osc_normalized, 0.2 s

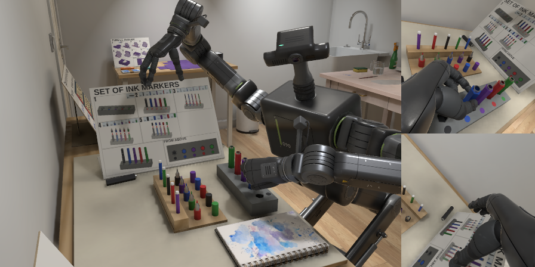R 499 -224 315, 0 0 -100, 100 0 0, 96, tips 15 -12 123, 21 106 124, 4 106 125, -13 107 122, -28 104 102. L 417 87 108, -44 -73 -52, -86 50 3, 6, tips 15 -32 124, 16 -61 125, 7 -45 63, -10 -43 56, -22 -42 51. Base. Camera 1026 709 536, -54 -77 -35, -81 58 -2

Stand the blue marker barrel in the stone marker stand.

[0.000, 0.000, 0.000, 0.000, 0.000, 0.000, -1.00, 0.000, 0.000, 0.000, 0.000, 0.000, 0.000, 0.000, 0.000, 0.000, 0.000, 0.000, 0.000, 0.000, 0.000, 0.000, 0.000, -0.001, -0.027, 0.000, 0.000, 0.000, 1.00, 0.000, 0.000, 0.000, 0.001, -0.009, 0.006, 0.000, 0.000, 0.000, 0.000, 0.000, 0.000, 0.000, 0.000, 0.000, 0.000, 0.000, 0.000]
